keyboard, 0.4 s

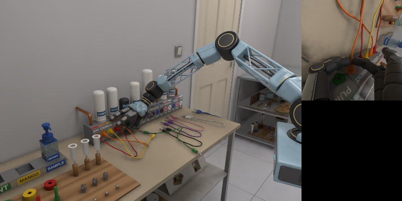R -140 568 1162, -59 69 -43, -47 -72 -51, 2, tips 0 -15 157, 30 96 176, 0 11 160, -30 102 174. Base. Camera 1415, 0 33 95, 100 0 0

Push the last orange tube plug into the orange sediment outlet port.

> z29 thumb 0 -30 12 index 0 17 -11 middle 0 42 19 ring 0 19 -14
